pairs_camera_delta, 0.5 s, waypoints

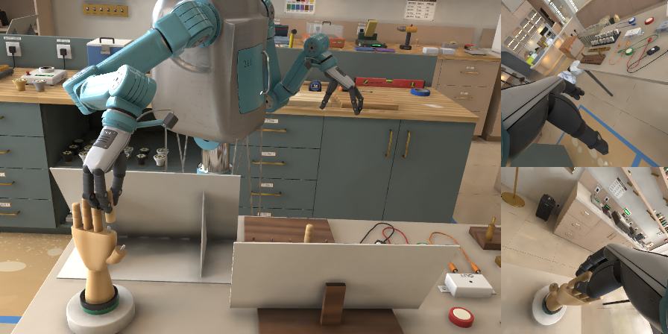R -265 66 857, -5 92 39, -43 33 -84, 7, tips 15 35 124, 24 58 126, 6 55 125. L 298 -195 1535, -5 92 39, -92 -19 33, 96, tips 15 12 123, 21 -106 124, 4 -106 125. Base. Camera 686, 5 -92 -39

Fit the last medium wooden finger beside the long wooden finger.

R: position x=-7 y=-1 z=-5 rotation rx=+0.0 ry=+0.4 rz=+0.1 grip=-7 thumb thumb_x=+1 thumb_y=+12 thumb_z=-4 index index_x=-2 index_y=-8 index_z=-3 middle middle_x=+0 middle_y=-4 middle_z=-2 | L: position x=+0 y=+0 z=+0
